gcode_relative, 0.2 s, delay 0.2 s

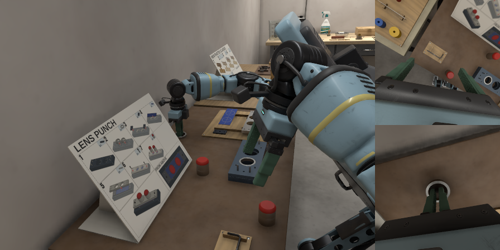R 647 -403 10, 0 -2 -100, -34 -94 2, 9. L 449 255 246, 34 -1 -94, -1 -100 1, 110. Base. Camera 554 757 556, 4 -92 -40, -100 -2 -7

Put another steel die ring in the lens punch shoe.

T1 G91 G1 X0.0 Y0.0 Z0.0 A0.0 B0.0 C0.0 S9.3
